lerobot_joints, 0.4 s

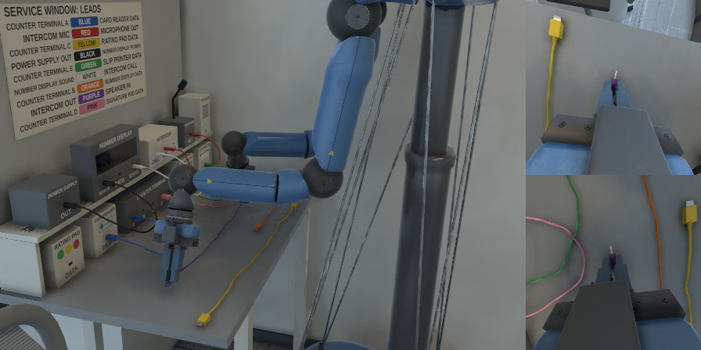R joints -27 5 90 -22 -106 117, 416 -133 42, -3 -42 -91, -100 7 0, 11. L joints 13 2 93 -24 -88 74, 443 393 42, 2 42 -91, 100 -4 0, 10. Torso joints 753. Base. Camera -14 1393 655, 22 -92 -32, -97 -24 1
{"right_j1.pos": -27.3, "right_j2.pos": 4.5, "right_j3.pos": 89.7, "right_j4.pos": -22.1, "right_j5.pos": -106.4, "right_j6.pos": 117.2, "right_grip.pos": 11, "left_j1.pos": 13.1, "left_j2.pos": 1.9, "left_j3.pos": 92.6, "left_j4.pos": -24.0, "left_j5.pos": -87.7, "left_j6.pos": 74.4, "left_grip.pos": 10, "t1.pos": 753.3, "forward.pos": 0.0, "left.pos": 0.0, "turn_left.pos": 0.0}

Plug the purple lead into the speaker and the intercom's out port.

{"right_j1.pos": -27.4, "right_j2.pos": 4.6, "right_j3.pos": 90.3, "right_j4.pos": -22.3, "right_j5.pos": -107.1, "right_j6.pos": 117.0, "right_grip.pos": 0, "left_j1.pos": 13.1, "left_j2.pos": 1.9, "left_j3.pos": 93.4, "left_j4.pos": -24.1, "left_j5.pos": -88.6, "left_j6.pos": 74.1, "left_grip.pos": 0, "t1.pos": 753.4, "forward.pos": -0.1, "left.pos": -0.1, "turn_left.pos": 0.0}
